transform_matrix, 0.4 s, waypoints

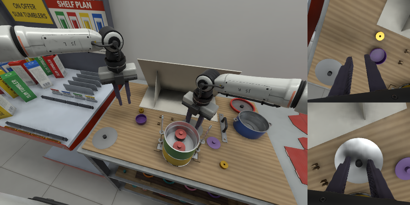R 525 -84 31, 0 -1 -100, -53 -85 1, 36. L 512 231 139, 0 0 -100, 48 -88 0, 26. Base. Head 13 45. Camera 149 18 531, 69 15 -71, 22 -98 0
right matrix: 0.847 -0.531 -0.003 0.525 -0.531 -0.847 -0.006 -0.084 0.000 0.007 -1.000 0.031; gripper: 0.036
left matrix: 0.879 0.477 -0.003 0.512 0.477 -0.879 -0.001 0.231 -0.003 -0.001 -1.000 0.139; gripper: 0.026
base: 0.000 0.000 0.000
head: 0.220 0.785

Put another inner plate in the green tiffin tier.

right matrix: 0.848 -0.530 -0.003 0.524 -0.530 -0.848 -0.006 -0.084 0.001 0.007 -1.000 0.028; gripper: 0.000
